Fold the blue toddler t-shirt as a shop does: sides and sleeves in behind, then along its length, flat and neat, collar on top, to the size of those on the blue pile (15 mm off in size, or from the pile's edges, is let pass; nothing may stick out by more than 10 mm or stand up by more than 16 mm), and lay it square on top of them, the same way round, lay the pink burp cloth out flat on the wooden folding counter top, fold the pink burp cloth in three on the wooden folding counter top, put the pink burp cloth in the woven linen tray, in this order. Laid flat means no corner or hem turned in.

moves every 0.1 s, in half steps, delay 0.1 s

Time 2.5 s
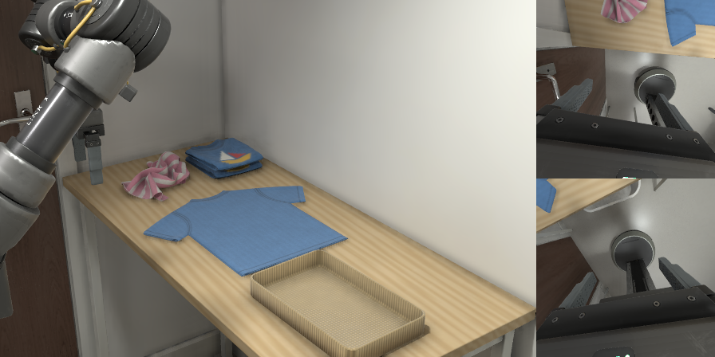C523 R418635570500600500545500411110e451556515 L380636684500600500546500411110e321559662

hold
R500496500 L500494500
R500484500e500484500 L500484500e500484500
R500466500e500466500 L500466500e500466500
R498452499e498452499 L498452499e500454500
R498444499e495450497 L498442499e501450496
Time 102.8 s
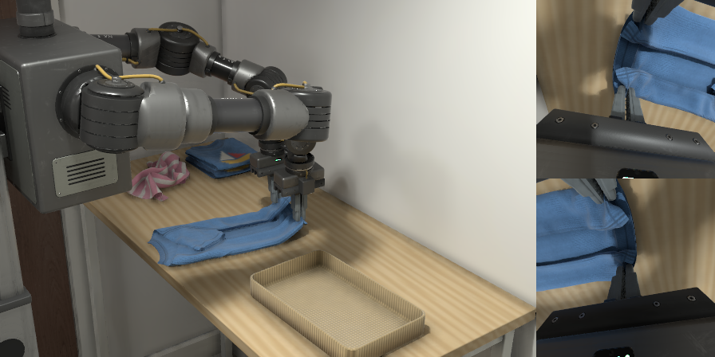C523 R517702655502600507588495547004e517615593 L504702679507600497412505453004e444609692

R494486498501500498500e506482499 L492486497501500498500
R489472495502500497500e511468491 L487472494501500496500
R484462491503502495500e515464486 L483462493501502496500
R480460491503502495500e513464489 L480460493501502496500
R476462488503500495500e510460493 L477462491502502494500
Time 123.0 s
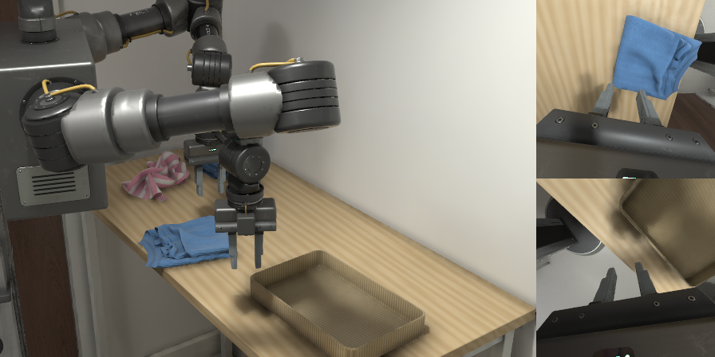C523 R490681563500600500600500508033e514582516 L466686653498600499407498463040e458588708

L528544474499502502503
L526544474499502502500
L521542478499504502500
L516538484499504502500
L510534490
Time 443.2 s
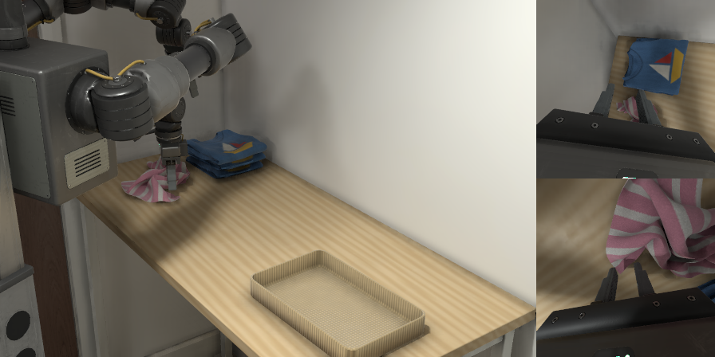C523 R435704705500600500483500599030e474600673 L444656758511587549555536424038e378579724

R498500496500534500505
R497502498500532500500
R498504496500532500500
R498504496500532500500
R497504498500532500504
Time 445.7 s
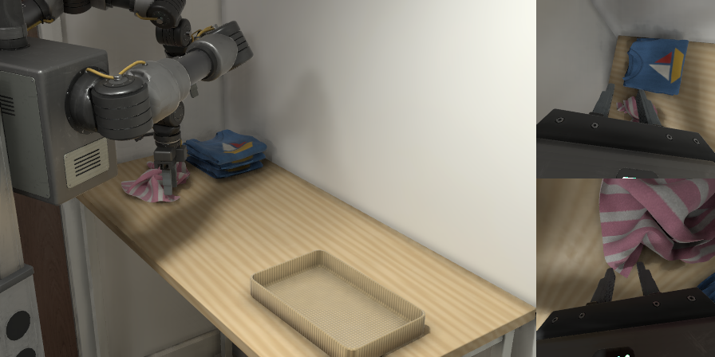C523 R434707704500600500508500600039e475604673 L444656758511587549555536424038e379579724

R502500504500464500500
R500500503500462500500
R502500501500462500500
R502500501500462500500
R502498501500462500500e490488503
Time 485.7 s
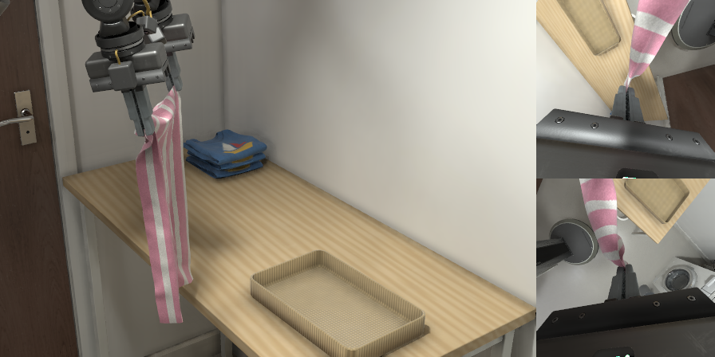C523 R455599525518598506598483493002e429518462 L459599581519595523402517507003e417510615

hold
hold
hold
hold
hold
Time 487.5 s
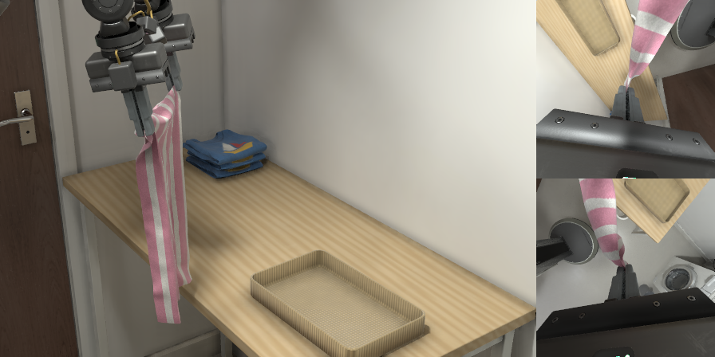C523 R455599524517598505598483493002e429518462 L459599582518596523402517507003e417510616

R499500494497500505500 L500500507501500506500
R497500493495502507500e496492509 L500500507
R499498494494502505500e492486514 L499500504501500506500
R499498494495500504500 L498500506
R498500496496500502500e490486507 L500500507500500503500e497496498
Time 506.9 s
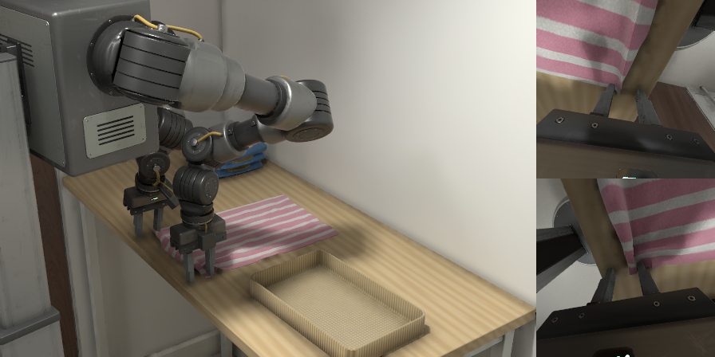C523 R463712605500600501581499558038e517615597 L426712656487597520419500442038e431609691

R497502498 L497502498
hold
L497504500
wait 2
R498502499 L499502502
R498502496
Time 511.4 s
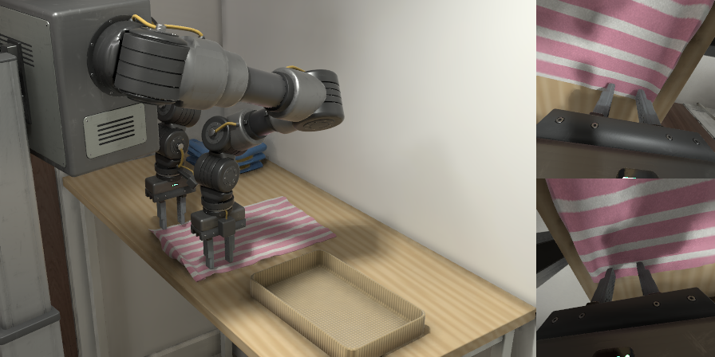C523 R473710615500600500581500558038e522609595 L441710661499600501419500442038e418604703

hold
hold
R500500500
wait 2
L500502500
R500502500
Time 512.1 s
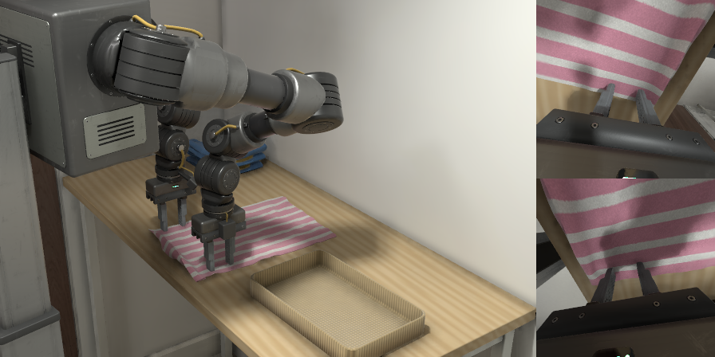C523 R473711615500600500581500558038e522611595 L441711661500600500419500442038e418604704

L501502498
R501502498 L501502498
R501502498 L500504500
hold
L498504499
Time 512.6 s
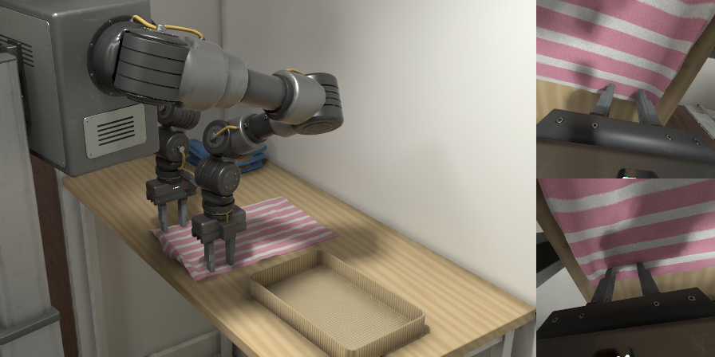C523 R473712615500600500581500558038e522611595 L442712661500600500419500442038e418605703

R498502499
R495502497 L495504497
R492502494 L492502494
R489502492 L487504491
R485502490 L485504490
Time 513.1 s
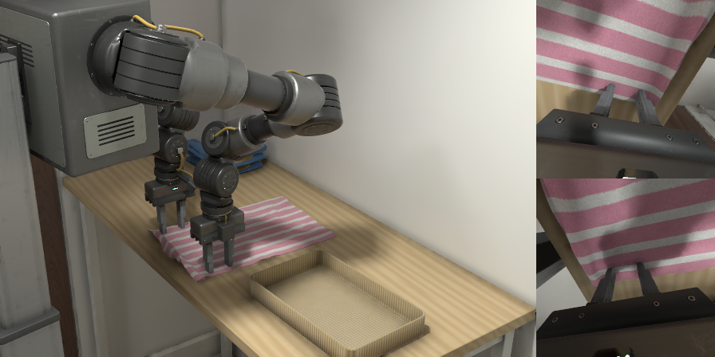C523 R472712614500600500581500558038e522611595 L441713660500600500419500442038e417606703

R482502487 L482502487
R480502486 L479502485
R479502485 L477504484
R479502485 L476502485
R479502485 L476502485
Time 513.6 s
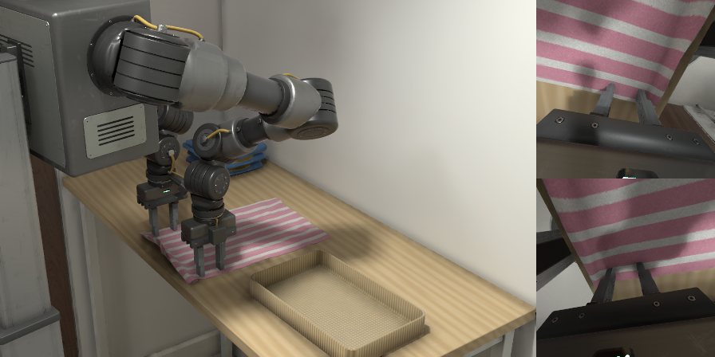C523 R468713611500600500581500558038e520614596 L436713657500600500419500442038e417607703

R479502485 L476502485
R477502484 L477502484
R479502485 L479504485
R482502487 L480502486
R484502488 L482502487
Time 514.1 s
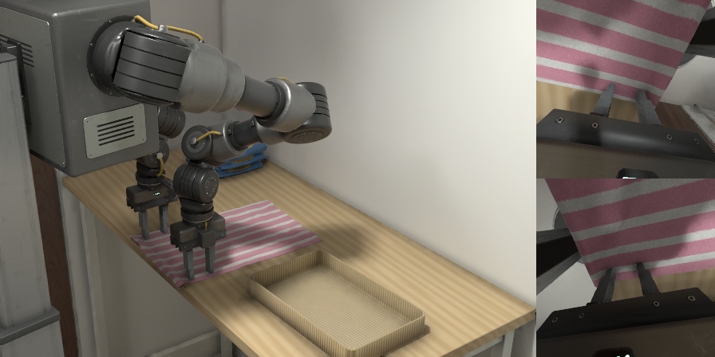C523 R462713607500600500581500558038e517616597 L431713653500600500419500442038e416609703

R485502490 L487504491
R489502492 L489502492
hold
hold
hold
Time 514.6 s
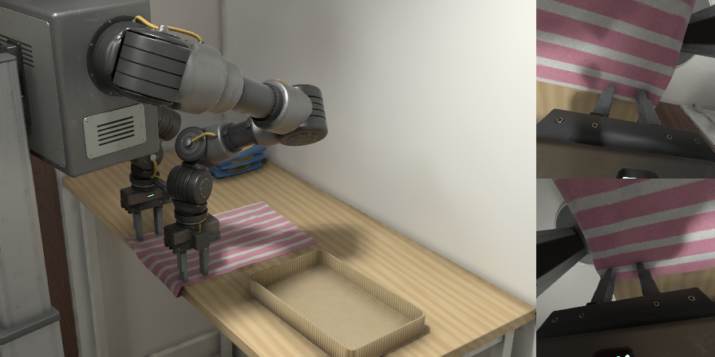C523 R460713606500600500581500558038e515618598 L428713651500600500419500442038e415611702

hold
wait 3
R502492501 L500494503
R503482502 L502484504e493496507
R507472505 L507472505e489496509
R508468506 L507468505e493490510
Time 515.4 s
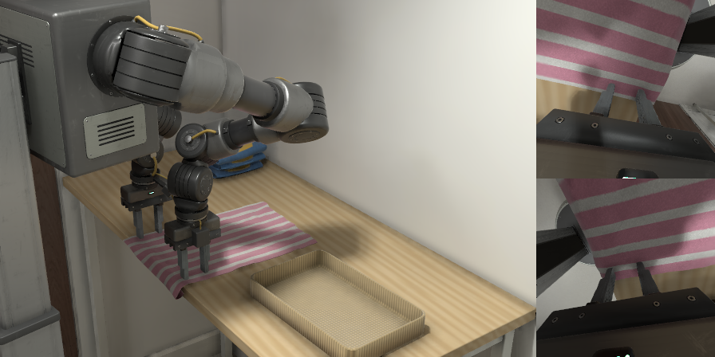C523 R460710606500600500581500558038e515616598 L429710652500600500419500442038e415610703

R511464505 L508466506
R511466505 L513466506
R515468510 L519466508
R521468515 L524468515
R531468519 L531468519
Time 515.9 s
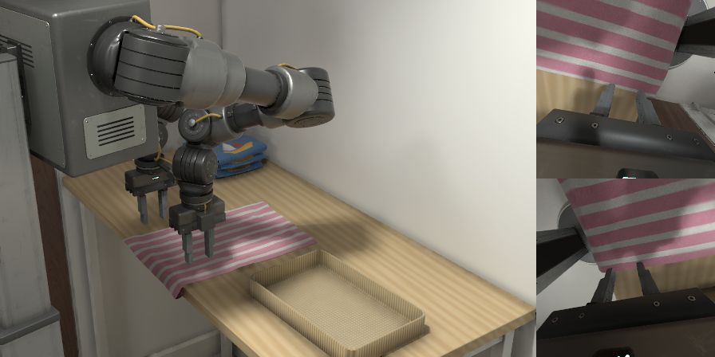C523 R463702608500600500581500558038e518609600 L432702654500600500419500442038e415605705

R539468525 L541468524
R550468530 L550468530
R555468534 L556468535
R561466538e534450480 L565466539
R564468541e531450480 L570466543
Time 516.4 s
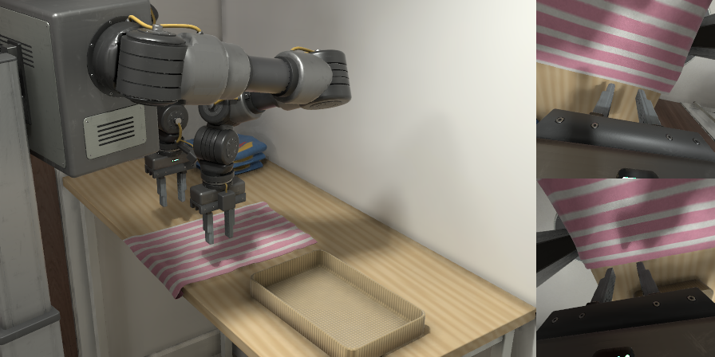C523 R475693615500600500581500558038e525600597 L444693661500600500419500442038e417596707

R569466544 L574466545
R572468544 L574468545e520464492
R574468545 L576468544e521462491
R574470545 L579470548500500500500e525470486
R572470546 L577472547e527474482
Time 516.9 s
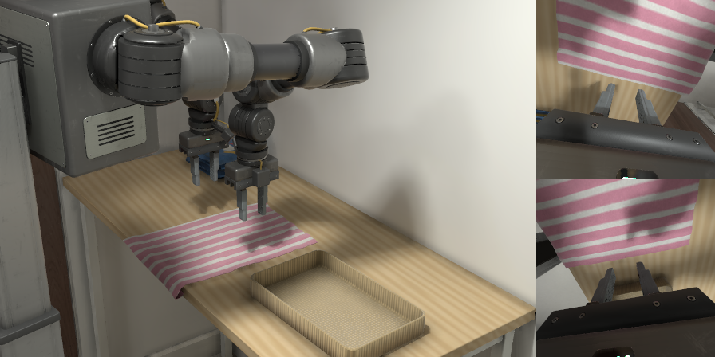C523 R493685627500600500581500559038e532588592 L463685673500600500419500442038e421586706

R569472544 L574472545
R568474543 L572472544
R563476540 L567474540
R556478535 L561478536
R551480531 L553480533
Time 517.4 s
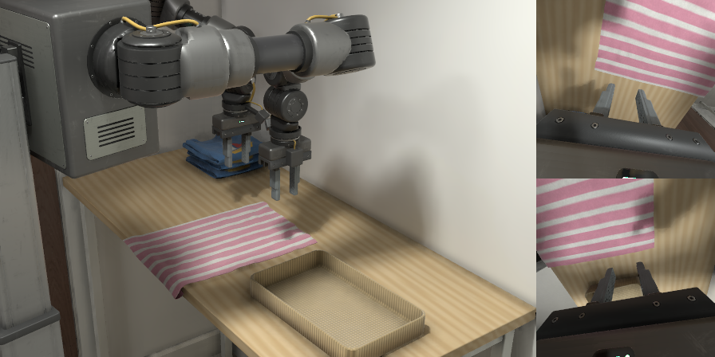C523 R510678638500600500581500558038e534581590 L481678684499600500419499442038e429581700

R542482527e496482509 L545482527
R532484520e496480509 L535486523
R518490513500500500500e497488508 L521492512
hold
hold
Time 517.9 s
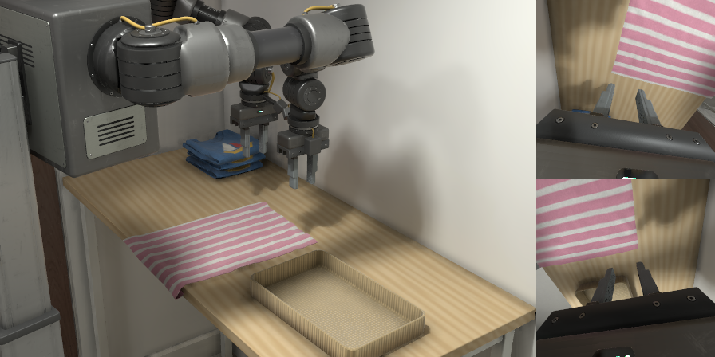C523 R518675643500600500581500558038e534577591 L490675689499600500419499442038e435579694

hold
hold
hold
R500508500e500508500 L500506500e500504500
R500520500e500522500 L500520500e503516500
R500534500e500536500 L500536500e500534500
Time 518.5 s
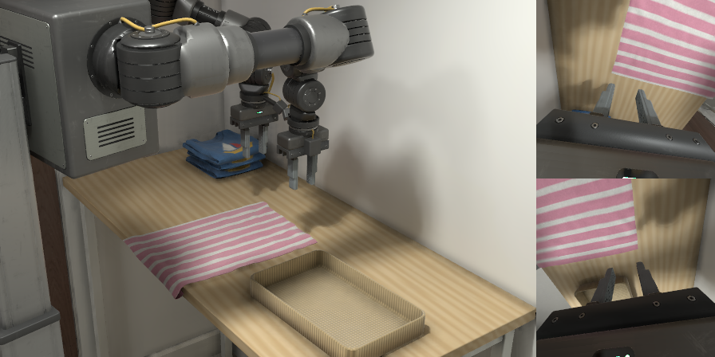C523 R518676643500600500581500558038e534578591 L490676689500600500419500442038e435579694

R500546500e500546500 L500548500e500548500
R500558500e499556502 L500558500e500556500
R500560500e499558502 L500558500e500556500
R500554500e500552500 L500552500e500552500
R500550500e500550500 L500548500e499548502
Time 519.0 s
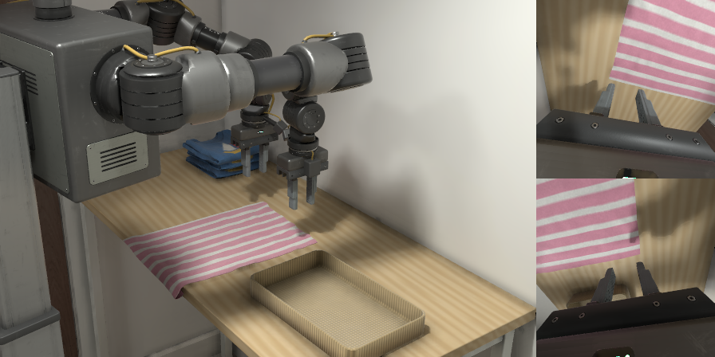C523 R518689643500600500581500558038e533590591 L490689689500600500419500442038e436591694

R498546499e500548500 L500546500e499548502
R498548499e500548500 L498548499e499548502
R500546500e500548500 L499548502e499548502
R500546500e500546500 L499546502e497544500
R500540500e501544498 L500540500e499542502
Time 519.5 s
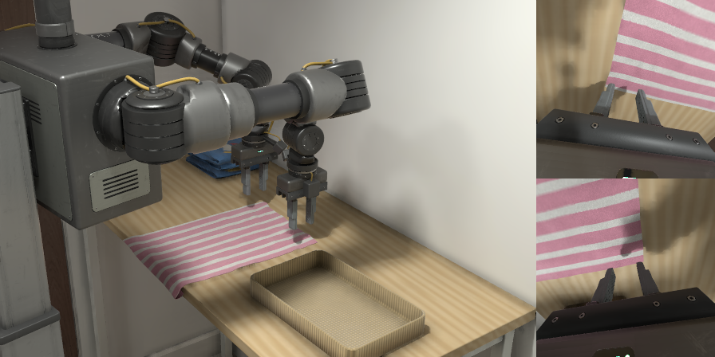C523 R518701643500600500581500558038e533603591 L490702689500600500419500442038e436604694

R500528500e501532498 L501528498e499532502
R500512500e501516498 L500512500e497516500
hold
hold
hold
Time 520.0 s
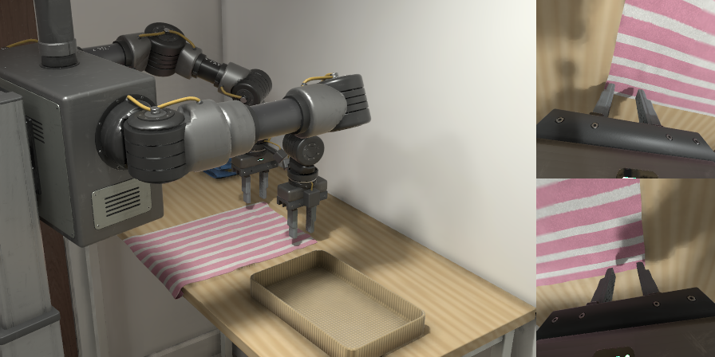C523 R518706643500600500581500558038e534609591 L490706690500600500419500442038e435610694

hold
R500506500 L500508500
R500512500 L499512502
R498518499 L497518505
R498520499 L495520507
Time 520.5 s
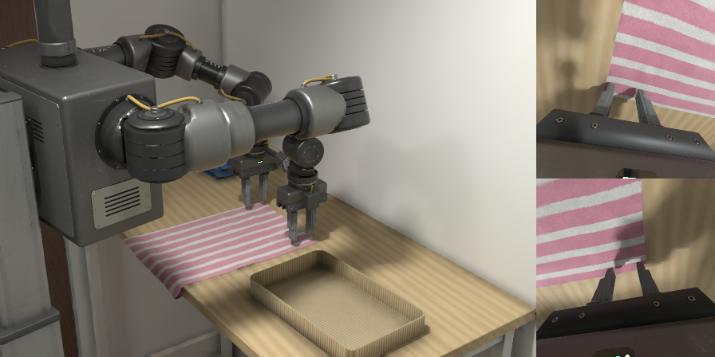C523 R518708643500600500581500558038e533610591 L490708690500600500419500442038e435611694

R500520500 L497520505
R500516500 L499514504
R500508500 L499508502
hold
hold
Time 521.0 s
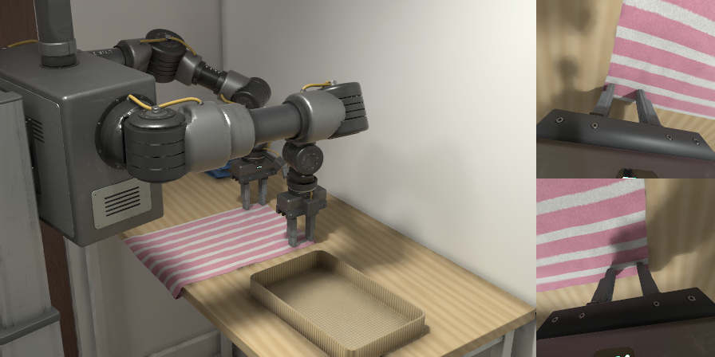C523 R518712643500600500581500558038e533613592 L489712691499600500419500442038e435614694

hold
R500502500
L500502500
R500502500 L500504500
R500502500 L500504500
R498504499 L500504500
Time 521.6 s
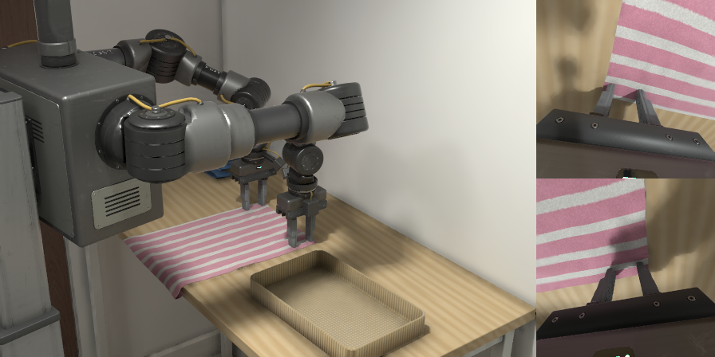C523 R518712643500600500581500558038e533613592 L489712691499600500419500442038e435614694

L500504500
R500502500 L500504500
R500502500
R500504503 L502504501
R505502506 L503504502
R509502509 L505504506
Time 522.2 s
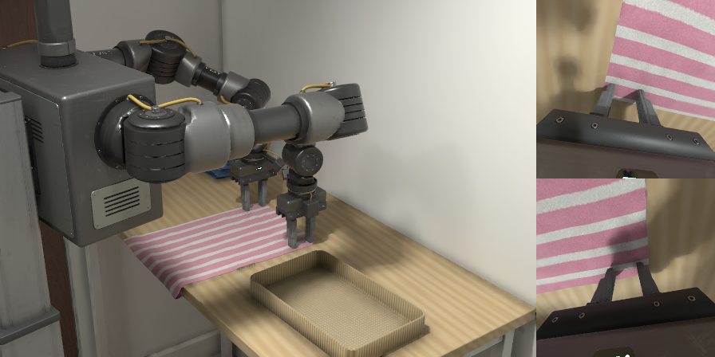C523 R518713643500600500581500558038e533614592 L489713691500600500419500442038e435615694

R515502510 L509504509
R515504513 L511504513
R518504516 L512504514
R518502516 L512504514
R520502517 L514504515
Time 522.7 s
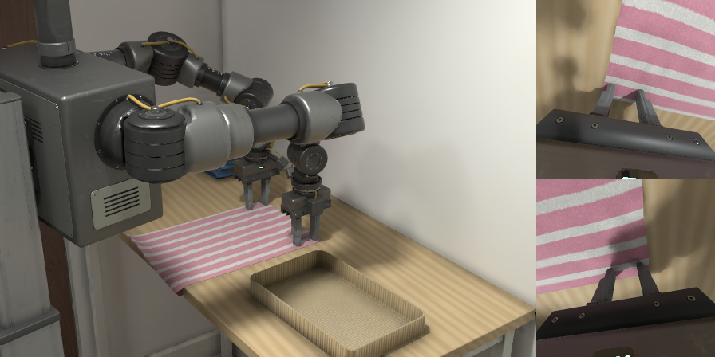C523 R521712646500600500581500558038e532614593 L491712693500600500419500442038e437615692

R522504518 L514504518
R521504519 L514504518
R522504521 L514504515
R522504521 L514504515
R522504518 L516504516
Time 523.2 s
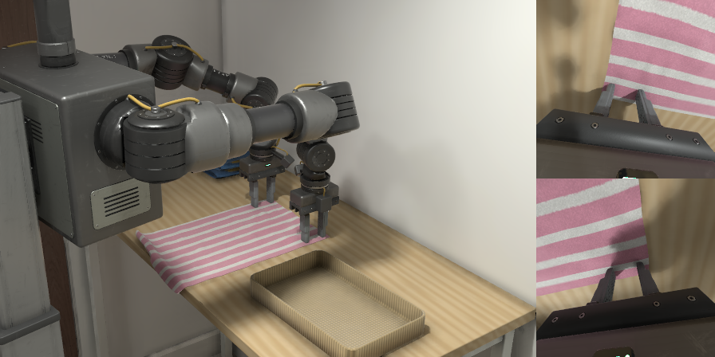C523 R526713650500600500581500558038e529615597 L495712696500600500419500442038e440617688

R520502517 L514504515
R518504516 L512504514
R517504514 L511504513
R515502513 L509504511
R512502511 L507504510
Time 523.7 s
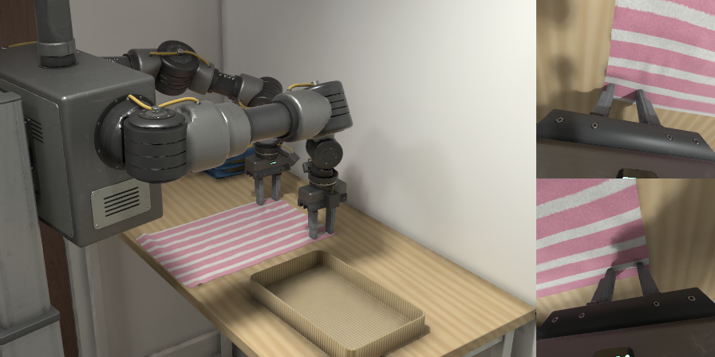C523 R531713654500600500581500558038e526615600 L498713700500600500419500442038e444619683

R509504509 L507504507
hold
hold
hold
R500492497501500498500 L498494499501500498500
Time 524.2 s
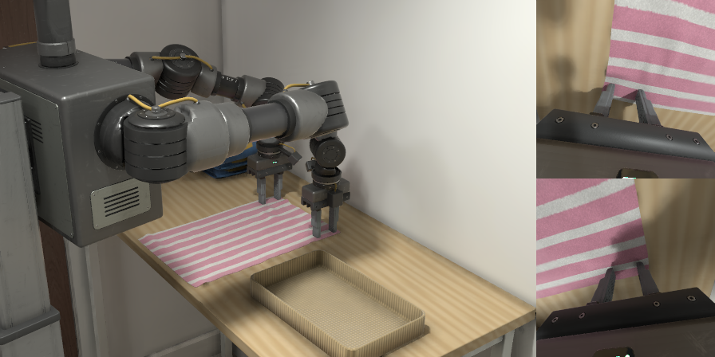C523 R533713656500600500581500558038e524616602 L499713701500600500419500442038e445620680

R498478496 L497480498502500497500
R498464496502502497500 L494464498
R492456494 L491456496502500497500
R491454491502500497500 L490454493
R490456490 L490456493501500496500
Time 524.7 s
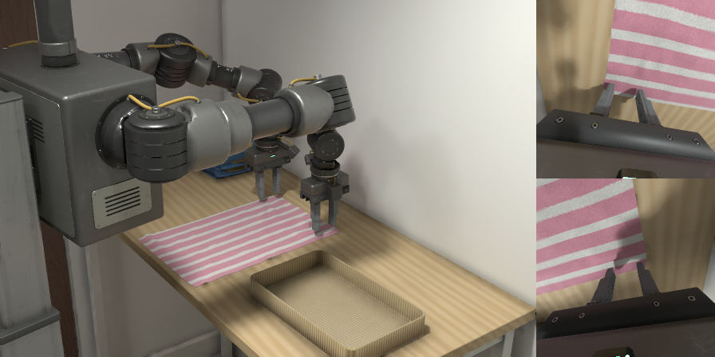C523 R532706655502600501582498558038e527611599 L498707701502600502419502441038e441614687

R488460489501500498500 L487458491
R485462487501500498500 L481460489501500498500
R478460479 L474462484
R473460476501500498500e516466477 L468460482501500498500
R468460470501500498500e512462479 L465460477
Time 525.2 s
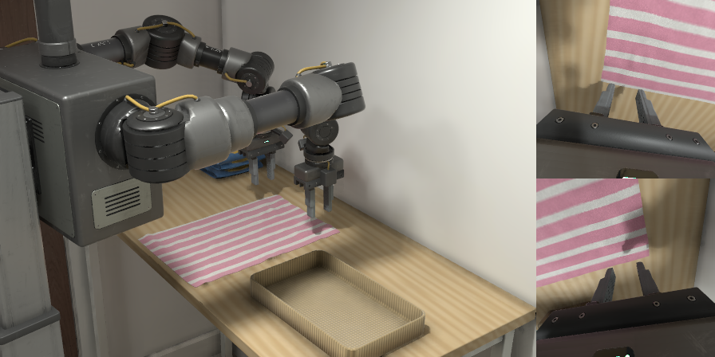C523 R528696652504600503581495558038e531604594 L494696698504600503419505442038e434605695

R463460469501500498500e509456480 L460460477501500498500
R462462463500500497500e508454479 L455462473501500498500
R461460462e507456480 L455460473e464454523
R459462461501500498500e508466479 L454462472501500498500e468448517
R459464464e503460482 L454464472e467454516
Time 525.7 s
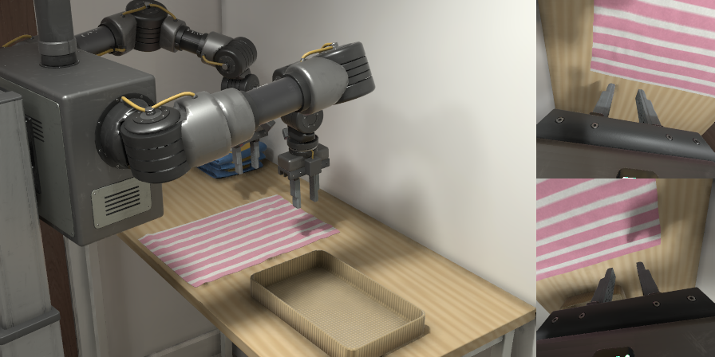C523 R519686643506600504581493558038e534593588 L484686692506600504419508442038e425596703

R462466463501500498500e498454486 L454468472
R463468466e495456489 L457468474500500500500
R463470469 L460472477501500498500
R468474472501500498500 L465474480e479470505
R476478475 L471478482501500498500e484462498
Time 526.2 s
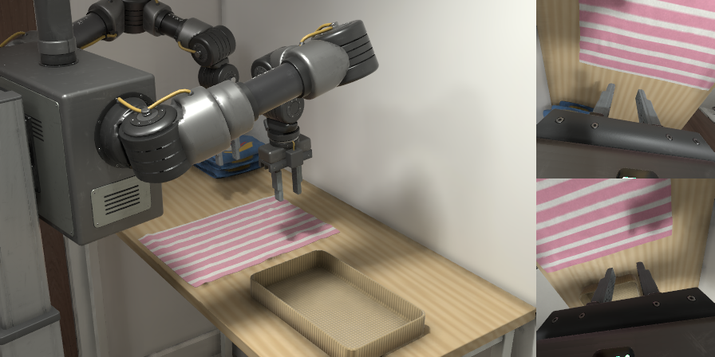C523 R510677634507600505581491558038e534583584 L473677685508600506419510442038e417587706

R482482480 L478482487e486468500
R488490489 L487490491
R494496498 L495496497
hold
hold
